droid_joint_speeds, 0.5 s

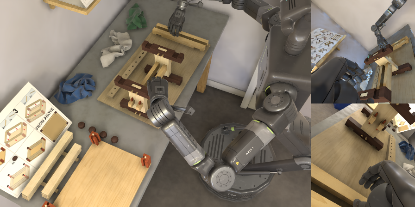R joints 70 57 -69 58 115 -78 -81, 519 -406 82, 0 0 -100, 25 97 0, 31, tips 15 24 124, 21 70 125, 4 70 125, -13 71 122, -27 72 109. L joints 59 54 -23 98 112 -79 -43, 469 230 333, 23 -38 -90, -18 89 -42, 41, tips 15 -19 125, 21 -74 126, 5 -75 126, -13 -75 121, -27 -77 110. Torso joints 292. Base. Camera 296 849 1223, 17 -53 -83, -97 -25 -3

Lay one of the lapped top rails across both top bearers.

[-0.11, -0.05, 0.02, -0.08, 0.00, 0.07, -0.10, 0.68, 0.000, 0.000, 0.000, 0.000, 0.000, 0.000, 0.000, 0.000, 0.000, 0.000, 0.000, 0.000, 0.000, 0.000, 0.000, 0.00, 0.00, 0.00, 0.00, 0.00, 0.00, 0.00, 0.58, 0.000, 0.000, 0.000, 0.000, 0.000, 0.000, 0.000, 0.000, 0.000, 0.000, 0.000, 0.000, 0.000, 0.000, 0.000, 0.000, 0.000, 0.000, 0.000]
